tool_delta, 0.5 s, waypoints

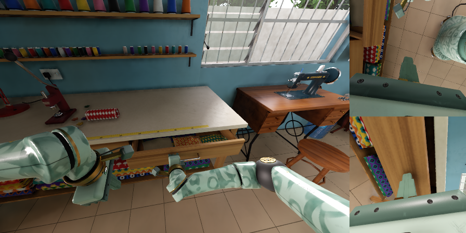R -15 522 377, -15 44 88, -7 -90 44, 0. L -175 364 167, 9 98 20, 20 18 -96, 0. Base. Head -10 35. Camera 588, 0 57 82, 100 0 0

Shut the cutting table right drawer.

R504520539486502500500 L499499501500500500500 E499500
